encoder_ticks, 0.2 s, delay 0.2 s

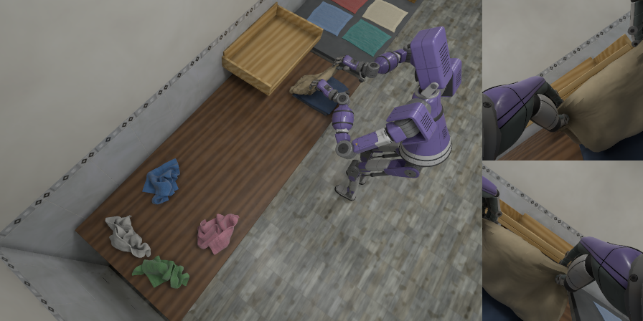R joints 81 51 -76 124 -12 -66 84, 576 -119 171, 64 6 -76, 76 7 64, 3, tips 18 41 123, 23 60 127, 3 57 126, -12 51 122. L joints 59 35 -49 116 -13 -57 60, 600 87 153, 64 -9 -76, -76 10 -65, 3, tips 15 -42 122, 20 -61 125, 4 -58 127, -13 -53 122. Torso joints 422. Base. Camera 270 1280 1583, 24 -33 -91, -79 -62 2
2975,2623,1183,3455,1917,1302,2999,3,18,41,123,23,60,127,3,57,126,-12,51,122,2720,2445,1496,3363,1903,1401,2727,3,15,-42,122,20,-61,125,4,-58,127,-13,-53,122,422,0,0,2048

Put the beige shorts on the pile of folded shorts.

2918,2642,1159,3504,1901,1264,3005,0,19,67,110,20,39,118,4,47,121,-12,51,122,2672,2467,1473,3411,1910,1356,2738,0,19,-66,110,20,-46,119,5,-44,120,-13,-53,122,423,0,0,2048
